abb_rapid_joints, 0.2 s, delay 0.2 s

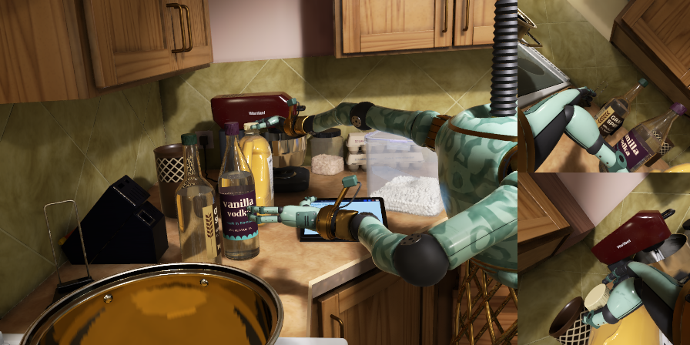R joints 110 51 -31 31 -43 24 142, 487 -661 1198, 99 -6 -10, -6 -100 -1, 38, tips 13 5 105, 13 74 106, 5 36 62. L joints 69 17 85 104 -27 54 8, 455 -121 1120, 31 -95 0, -95 -31 0, 81, tips 13 31 89, 18 -110 90, 4 -110 91. Torso joints 786. Camera 514 840 1448, -2 -97 -26, -100 4 -7
T_ROB_R: MoveAbsJ [109.8,50.7,-31.4,31.1,-42.7,24.0,142.1], vmax, fine, tool0;
T_ROB_R: g_MoveTo 38.0;
T_ROB_R: Set_thumb [12.8,4.6,104.7];
T_ROB_R: Set_index [12.9,74.0,105.6];
T_ROB_R: Set_middle [5.2,36.3,62.2];
T_ROB_L: MoveAbsJ [68.8,16.8,84.7,103.8,-27.3,54.2,7.6], vmax, fine, tool0;
T_ROB_L: g_MoveTo 80.6;
T_ROB_L: Set_thumb [12.9,31.5,89.2];
T_ROB_L: Set_index [17.7,-109.8,89.9];
T_ROB_L: Set_middle [3.6,-110.4,91.0];
Set_torso [785.8];

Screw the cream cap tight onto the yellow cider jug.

T_ROB_R: MoveAbsJ [108.8,50.9,-31.1,30.2,-43.2,23.7,143.0], vmax, fine, tool0;
T_ROB_R: g_MoveTo 34.4;
T_ROB_R: Set_thumb [12.8,8.6,104.6];
T_ROB_R: Set_index [12.9,70.0,105.6];
T_ROB_R: Set_middle [5.3,36.3,62.3];
T_ROB_L: MoveAbsJ [68.8,16.7,84.6,103.7,-27.3,54.3,7.5], vmax, fine, tool0;
T_ROB_L: Set_thumb [13.0,31.6,89.3];
T_ROB_L: Set_index [17.6,-110.1,89.3];
T_ROB_L: Set_middle [3.7,-110.7,91.6];
